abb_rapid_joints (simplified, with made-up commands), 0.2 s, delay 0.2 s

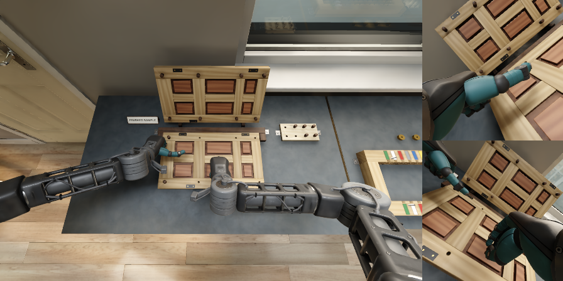R joints 38 30 -87 122 3 -92 87, 356 -17 89, 0 0 -100, 100 0 0, 6, tips 15 35 124, 24 56 125, 6 56 125, -11 43 56. L joints 54 59 -96 118 14 -55 79, 447 201 63, 1 0 -100, -99 13 -1, 0, tips 109 -41 66, 20 -42 64, 5 -39 64, -10 -38 58. Torso joints 427. Base. Head 0 69. Camera 216 0 785, 36 0 -93, 0 -100 0
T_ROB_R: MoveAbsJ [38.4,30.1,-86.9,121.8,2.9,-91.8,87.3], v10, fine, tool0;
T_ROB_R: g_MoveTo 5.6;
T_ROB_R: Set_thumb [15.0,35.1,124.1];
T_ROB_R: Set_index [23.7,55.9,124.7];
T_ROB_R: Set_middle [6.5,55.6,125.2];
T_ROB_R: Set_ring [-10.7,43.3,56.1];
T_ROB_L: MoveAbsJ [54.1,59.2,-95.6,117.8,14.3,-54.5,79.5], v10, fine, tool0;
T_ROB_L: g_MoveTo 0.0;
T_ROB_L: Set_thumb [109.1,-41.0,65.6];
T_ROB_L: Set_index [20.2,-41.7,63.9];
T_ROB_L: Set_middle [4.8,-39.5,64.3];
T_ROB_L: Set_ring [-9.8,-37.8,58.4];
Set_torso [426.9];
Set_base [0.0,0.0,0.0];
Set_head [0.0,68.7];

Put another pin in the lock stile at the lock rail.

T_ROB_R: MoveAbsJ [36.3,19.1,-89.9,115.5,-0.7,-96.5,89.7], v300, fine, tool0;
T_ROB_R: g_MoveTo 0.0;
T_ROB_R: Set_thumb [14.9,44.9,121.2];
T_ROB_R: Set_index [22.9,52.4,124.0];
T_ROB_R: Set_middle [6.1,49.8,122.4];
T_ROB_R: Set_ring [-10.8,43.3,56.0];
T_ROB_L: MoveAbsJ [50.7,70.1,-99.3,127.7,6.7,-47.9,76.6], v300, fine, tool0;
T_ROB_L: Set_thumb [109.2,-40.5,65.8];
T_ROB_L: Set_index [20.3,-41.2,64.1];
T_ROB_L: Set_middle [5.8,-40.5,64.3];
T_ROB_L: Set_ring [-9.8,-37.8,58.5];
